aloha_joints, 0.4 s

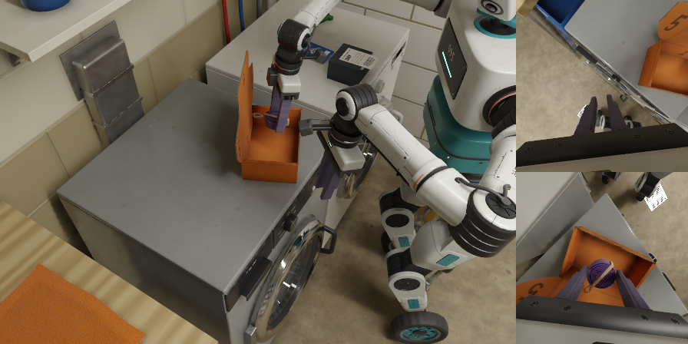R joints 104 8 -104 71 -79 78 48, 547 -5 121, 13 3 -99, -24 97 0, 66. L joints 109 61 -97 117 -84 90 -104, 427 268 161, 14 0 -99, 34 -94 4, 23. Torso joints 363. Base. Camera 513 921 962, 6 -65 -75, -100 -8 -1
[1.907, 1.070, -1.698, 2.048, -1.467, 1.572, -1.815, 0.18, 1.815, 0.136, -1.818, 1.246, -1.372, 1.363, 0.833, 0.52, 0.363, 0.000, 0.000, 0.000]

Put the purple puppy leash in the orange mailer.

[1.907, 1.070, -1.698, 2.047, -1.467, 1.571, -1.816, 0.18, 1.714, -0.017, -1.848, 1.100, -1.423, 1.300, 0.862, 0.47, 0.363, 0.000, 0.000, 0.000]
